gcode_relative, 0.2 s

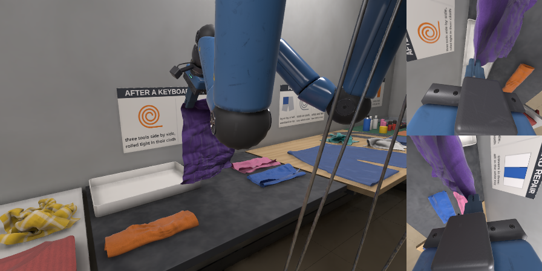R 530 -117 378, 63 -2 -78, 78 -1 63, 2. L 531 82 353, 63 -1 -78, -78 0 -63, 3. Base. Camera -125 424 388, 84 -50 -20, -52 -85 -4

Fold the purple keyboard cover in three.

T1 G91 G1 X1.9 Y0.2 Z5.6 A0.0 B-0.8 C0.1 S2.6
T2 G91 G1 X1.9 Y0.3 Z5.7 A0.2 B-0.5 C0.0 S3.2
